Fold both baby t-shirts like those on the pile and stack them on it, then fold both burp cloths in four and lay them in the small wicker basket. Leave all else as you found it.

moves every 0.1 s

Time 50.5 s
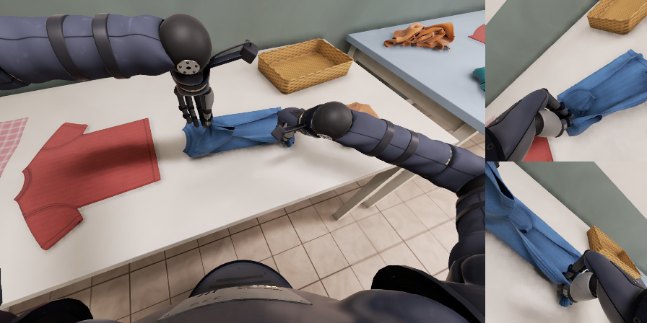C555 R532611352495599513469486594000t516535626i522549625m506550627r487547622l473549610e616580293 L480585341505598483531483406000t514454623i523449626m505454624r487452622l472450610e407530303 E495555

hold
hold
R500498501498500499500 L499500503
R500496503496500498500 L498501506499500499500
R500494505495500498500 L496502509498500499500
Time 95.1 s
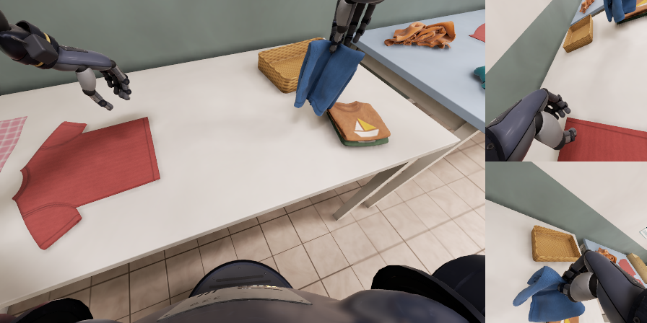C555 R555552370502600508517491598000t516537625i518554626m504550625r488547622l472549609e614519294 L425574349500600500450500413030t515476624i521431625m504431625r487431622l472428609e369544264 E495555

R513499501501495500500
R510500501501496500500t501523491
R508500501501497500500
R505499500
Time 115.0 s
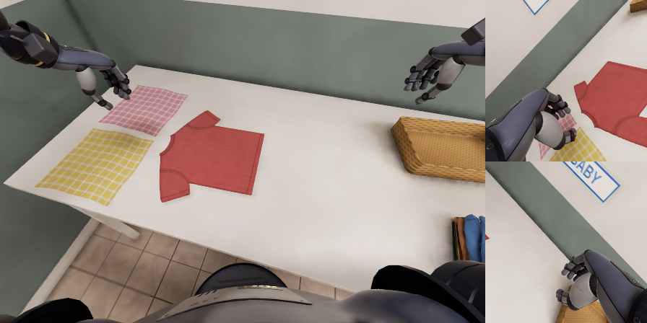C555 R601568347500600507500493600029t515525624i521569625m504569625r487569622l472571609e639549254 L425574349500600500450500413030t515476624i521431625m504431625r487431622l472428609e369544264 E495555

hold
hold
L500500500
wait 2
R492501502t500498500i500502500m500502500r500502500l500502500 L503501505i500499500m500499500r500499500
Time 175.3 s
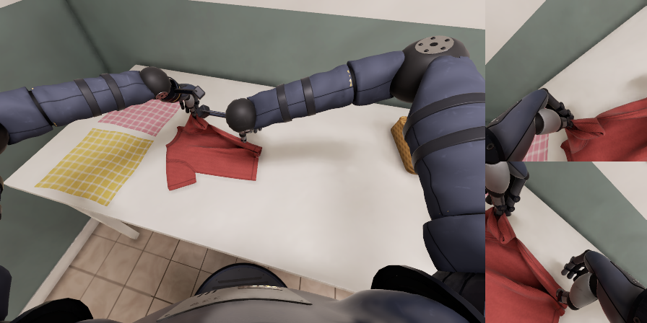C555 R504619362502600508522492597028t515525624i521568626m504569625r487568621l473571609e572542324 L460614384502600508478509403000t514458626i522447626m504449625r487453621l473451609e397553300 E495555

R489505509499500500500t501518495i499491497m500496498
R491506508t500502500i500498500m500499500
R493507505t501504499i500496500m500498500
R494509503t499490502i500505501m500501501
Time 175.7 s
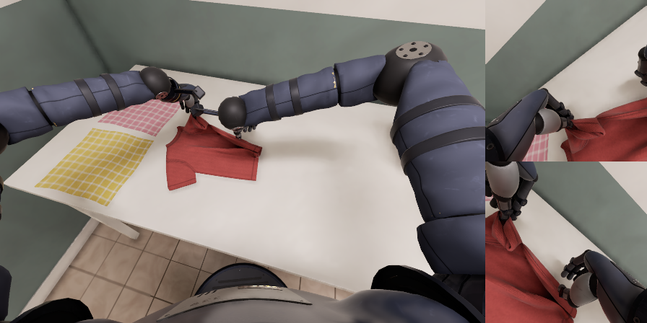C555 R500621365502600506522493597017t515533623i521564625m504567625r487568621l473570609e567545324 L460614384502600508478509403000t514458626i522447626m504449625r487453621l473451609e397553300 E495555

R496513502t499493502
R497515502i500504501
R497516501t500497501
R498514500
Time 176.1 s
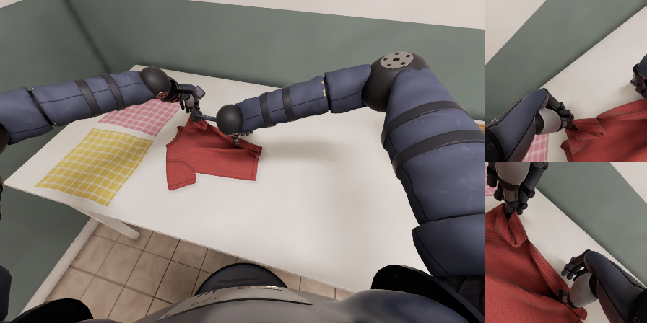C555 R498628366502600506522493597026t514526625i521567625m504567625r487568621l473570609e565549325 L460614384502600508478509403000t514458626i522447626m504449625r487453621l473451609e397553300 E495555

R501510499
R504506498
R507503498
R509502497
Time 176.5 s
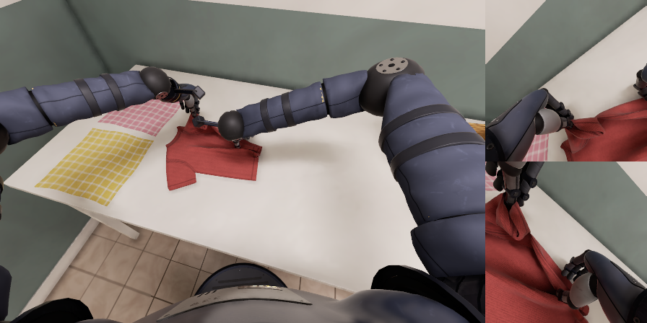C555 R499631365502600507522493597026t515526625i521567626m504567625r487568621l473570609e565551325 L460614384502600508478509403000t514458626i522447626m504449625r487453621l473451609e397553300 E495555

R509501496
R508501497
R508500497
R507500497
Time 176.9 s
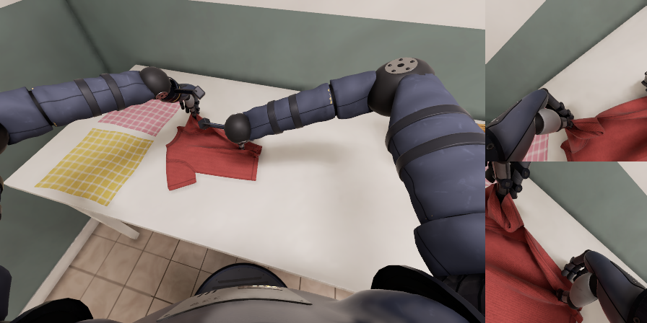C555 R503632364502600507522493597026t515526625i521567626m504567625r487568621l473570609e569550324 L460614384502600508478509403000t514458626i522447626m504449625r487453621l473451609e397553300 E495555

R506500498
R505500498
R505500498
R504500498
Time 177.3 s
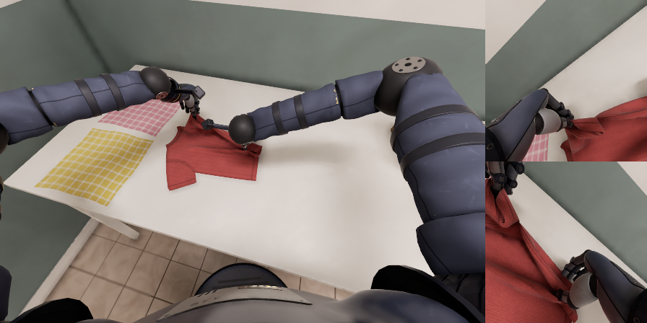C555 R506632363502600507522493597026t515526625i521567626m504567625r487568621l473570609e571550324 L460614384502600508478509403000t514458626i522447626m504449625r487453621l473451609e397553300 E495555

hold
hold
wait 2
R500500499t500506500i500494500m500496500r500495500l500495500
hold
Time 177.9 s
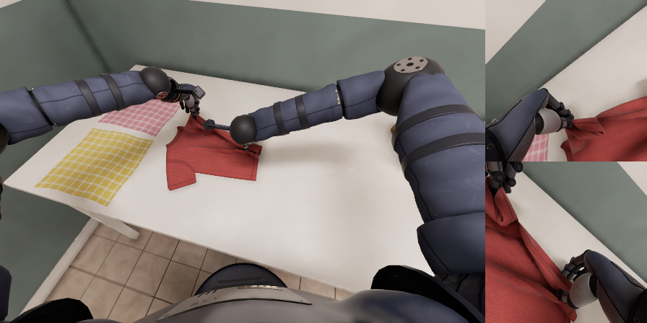C555 R506632363502600507522493597024t515527625i521566626m504566625r487567621l473569609e572550324 L460614384502600508478509403000t514458626i522447626m504449625r487453621l473451609e397553300 E495555

R500501499t500506500i500494500m500496500r500495500l500495500
R500501499t500505500i500494500m500496501r500495500l500495500
R500500498t500505500i500494500m500496501r500495500l500495500
R500500498t500505500i500494500m500495500r500495500l500495500
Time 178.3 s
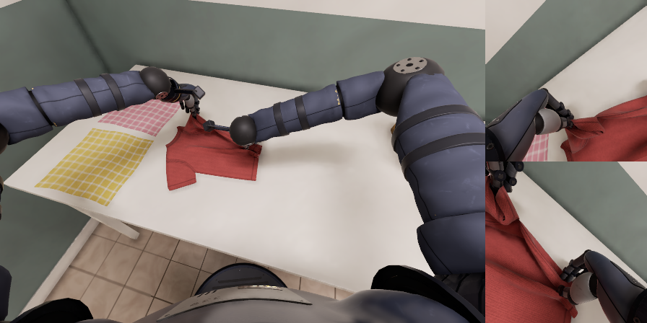C555 R506632362502600507522493597010t515535625i521558626m504561626r487560622l473562609e572550324 L460614384502600508478509403000t514458626i522447626m504449625r487453621l473451609e397553300 E495555

R500500499t500505500i500493500m500494500r500495500l500495500
Rt500505499i500493499m500494499r500495500l500495500
R500500499t500506499i500492498m500494499r500495500l500495500
Rt500506500m500494500r500495500l500495500
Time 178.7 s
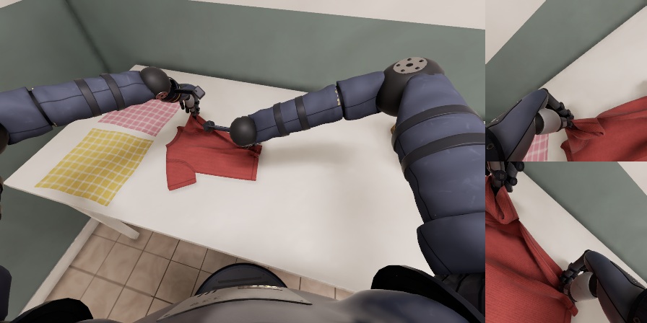C555 R506632362502600507522493597000t515538625i521552626m504554625r487554622l472556609e572550324 L460614384502600508478509403000t514458626i522447626m504449625r487453621l473451609e397553300 E495555

R500500499m500495500r500495500l500494500
Rt500501499i499498499m500495500r500495500l500494500
Rt501510497i499493498m500498499r500496500
Rt503523491i498487495m500495497
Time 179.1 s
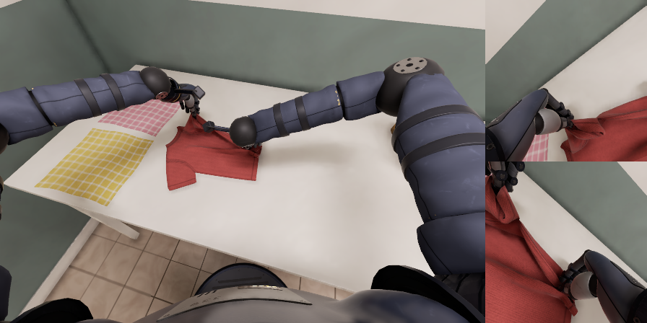C555 R506632362502600507522493597000t514539625i521551626m504549626r487548622l472549610e572550324 L460614384502600508478509403000t514458626i522447626m504449625r487453621l473451609e397553300 E495555

Rt505535484i498481492m501492495
Rt505537481i498479490m501491495
hold
hold
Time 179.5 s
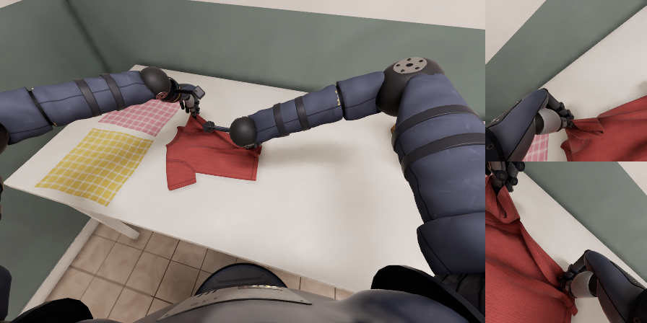C555 R506632362502600507522493597000t513545624i521550626m504548625r487547622l472549609e572550324 L460614384502600508478509403000t514458626i522447626m504449625r487453621l473451609e397553300 E495555

hold
Rt506531483
hold
R500499500
R500497500
R501494501
R501492502
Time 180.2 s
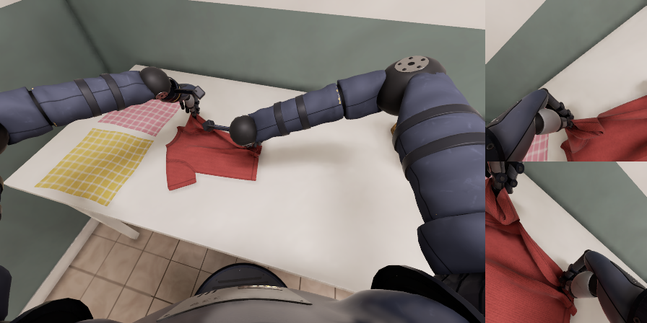C555 R506631362502600507522493597000t513545624i521550626m504548625r487547622l472549609e572549324 L460614384502600508478509403000t514458626i522447626m504449625r487453621l473451609e397553300 E495555

R501490502499500501500
R501490501
R501491501
R501493501
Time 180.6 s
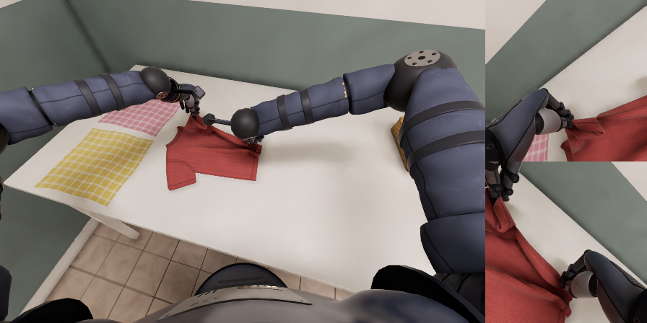C555 R506627362501600506522494597000t513545624i521550626m504548625r487547622l472549609e573547324 L460614384502600508478509403000t514458626i522447626m504449625r487453621l473451609e397553300 E495555

R501496501
hold
R500499500
hold
hold
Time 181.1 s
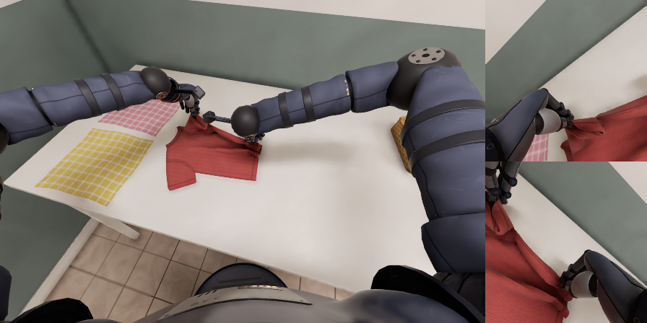C555 R507625363501600506522494597000t513545624i521550626m504548625r487547622l472549609e574546324 L460614384502600508478509403000t514458626i522447626m504449625r487453621l473451609e397553300 E495555

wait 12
R500498501 L500497500
R501495502499500500500 L500494499
R501493503 L500492499
R501491503 L500491499499500501500
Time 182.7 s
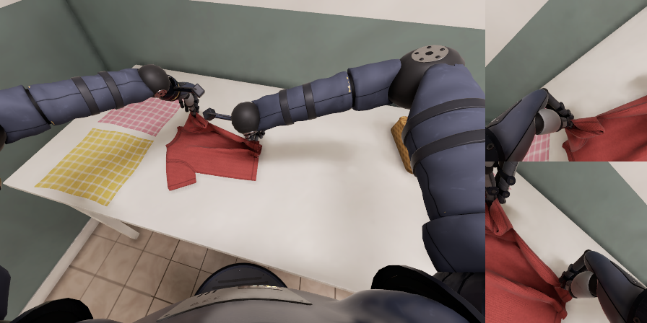C555 R507624363501600505522495597000t513545624i521550626m504548625r487547622l472549609e574545323 L460612384502600508478509403000t514458626i522447626m504449625r487453621l473451609e397552300 E495555

R502490504 L500489499
R502489504 L501488499499500500500
R502488504 L500488498
R502486504 L500487498499500500500
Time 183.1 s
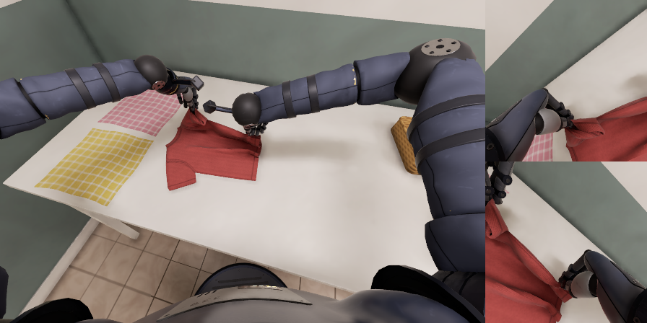C555 R507619365501600505522495597000t513545624i521550626m504548625r487547622l472549609e576542323 L460608383502600507478507403000t514458626i522447626m504449625r487453621l473451609e396549299 E495555

R501485503499500500500 L499485498
R501485502 L500484497499500500500
R501485502 L499485497498500501500e500488499
R500484500499500500500e502489498 L499484497
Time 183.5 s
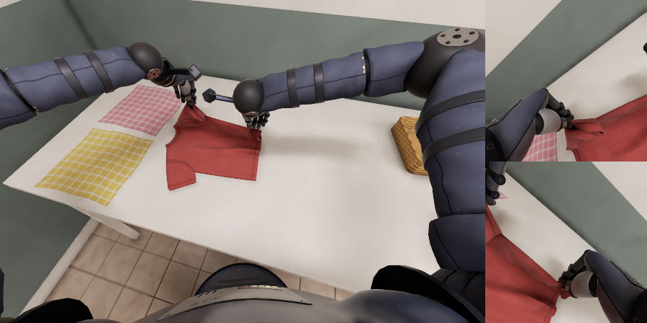C555 R508612367501600504522496597000t513545624i521550626m504548625r487547622l472549609e577539322 L459601382501600505478505403000t514458626i522447626m504449625r487453621l473451609e396545299 E495555

R500483500 L499484496499500500500
R500483500 L499484495499500500500
R500485499499500500500 L498486494498500500500
R500484499 L499485495
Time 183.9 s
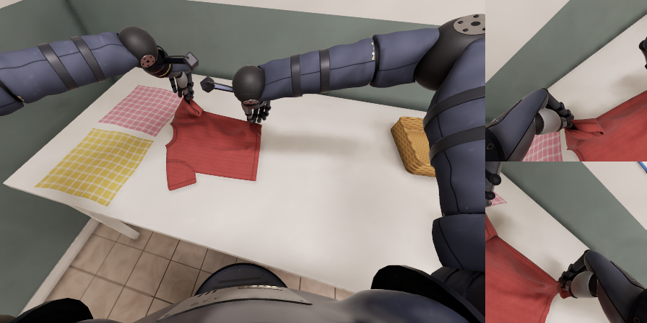C555 R508605366501600502522497598000t513545624i521550626m504548625r487547622l472549609e578535321 L459594380501600503478503403000t514458626i522447626m504449625r487453621l473451609e395542298 E495555

R500485499499500501500 L499486495499500501500
R500486498 L499487494499500501500
R500487498499501500500 L499488494499500500500
R500488498 L499489494499500500500
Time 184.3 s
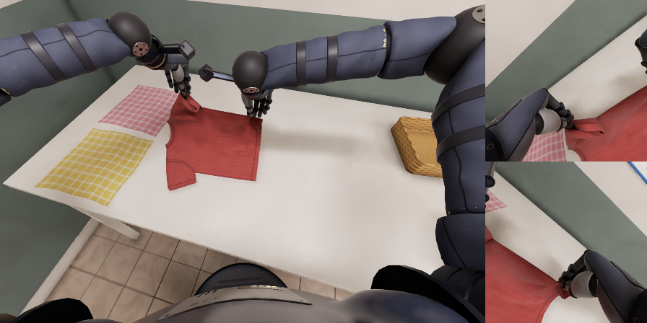C555 R508599366500600501523499597000t513545624i521550626m504548625r487547622l472549609e579531320 L458588378500600502478502403000t514458626i522447626m504449625r487453621l473451609e394539297 E495555

R499489498 L498491495499500500500
R500490498 L499492496499500500500
R500492498499500500500 L500493496
R500494498 L500494497
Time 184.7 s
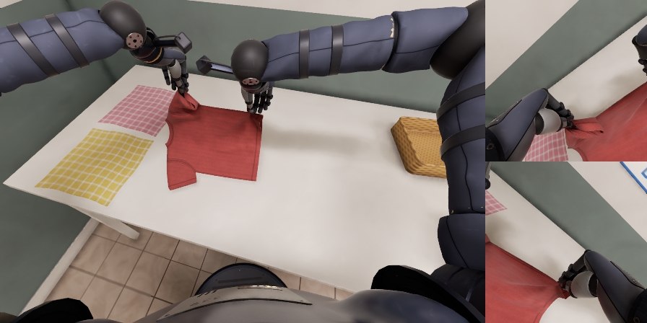C555 R508595365500600500523500597000t513545624i521550626m504548625r487547622l472549609e579529320 L458585375500600500478500403000t514458626i522447626m504449625r487453621l473451609e393538296 E495555

L499497498499500500500
hold
L500500500
hold
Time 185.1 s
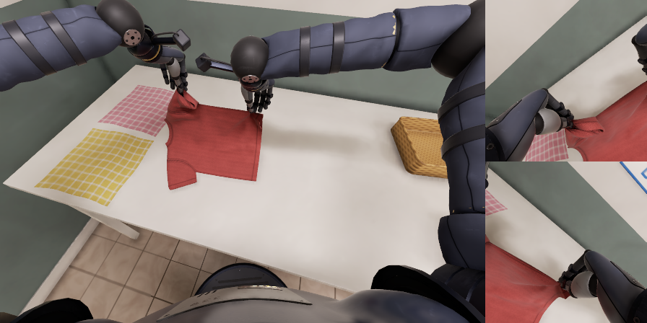C555 R508594364500600500523500597000t513545624i521550626m504548625r487547622l472549609e579529319 L458584375500600500478500403000t514458626i522447626m504449625r487453621l473451609e393537296 E495555

hold
hold
R500501502500499500500 L500501502
R501503505 L501503504500499500500
R502505507499499500500 L501505505500498500500
